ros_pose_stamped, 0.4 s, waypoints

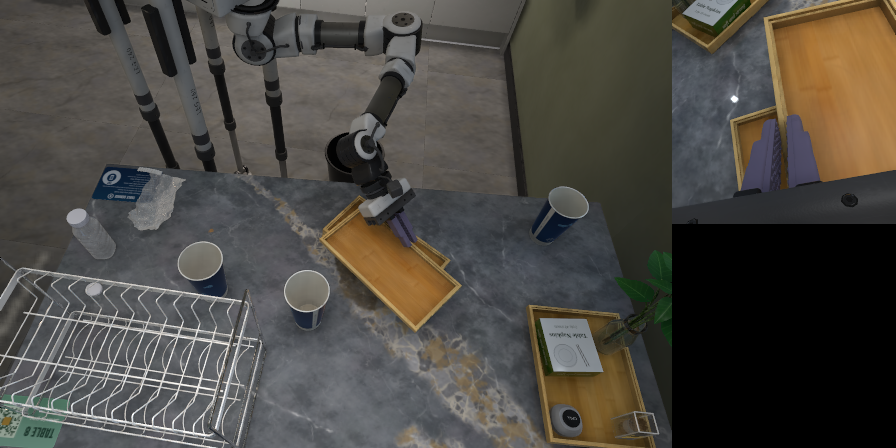R 832 -185 900, 76 -13 -64, -17 -99 -1, 7. Base. Camera 978 -682 1704, -30 45 -84, 80 60 4
pose: {position: {x: 0.8319, y: -0.1852, z: 0.8999}, orientation: {x: 0.901, y: -0.080, z: 0.424, w: 0.032}}
gripper: {position: 0.0074}
base: {forward: 0.0000, left: 0.0000, turn_left: 0.000}

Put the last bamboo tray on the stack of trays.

pose: {position: {x: 0.7998, y: -0.1641, z: 0.8978}, orientation: {x: 0.905, y: -0.037, z: 0.423, w: 0.014}}
gripper: {position: 0.0004}
base: {forward: -0.0001, left: 0.0000, turn_left: 0.000}
